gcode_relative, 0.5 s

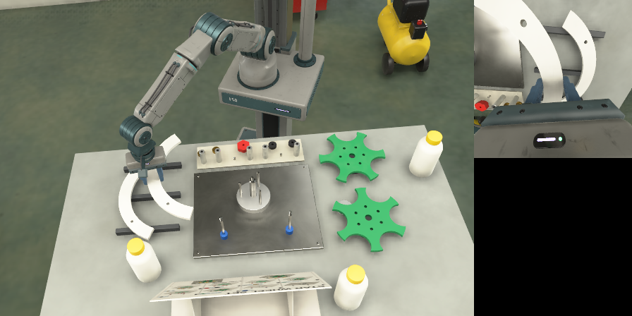R 667 -141 134, 1 0 -100, 54 -84 1, 40. Base. Camera 1306 450 1259, -56 -26 -79, -34 94 -7

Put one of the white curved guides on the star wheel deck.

G91 G1 X12.8 Y91.0 Z27.8 A-0.1 B0.3 C20.5 S29.9
